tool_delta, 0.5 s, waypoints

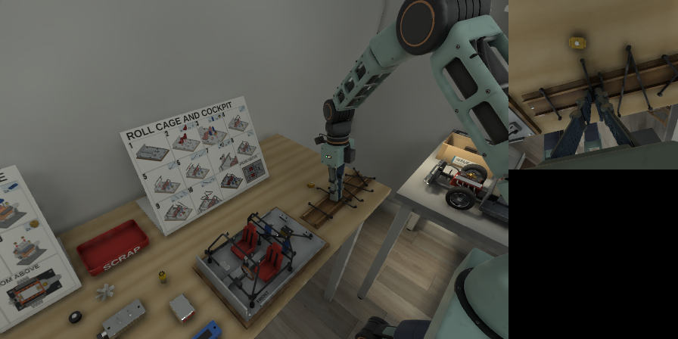R 292 565 662, 15 98 -15, 71 0 70, 11. Base. Camera 596, 2 59 81, 100 -4 0

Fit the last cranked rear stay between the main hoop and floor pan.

R500500501500500500489
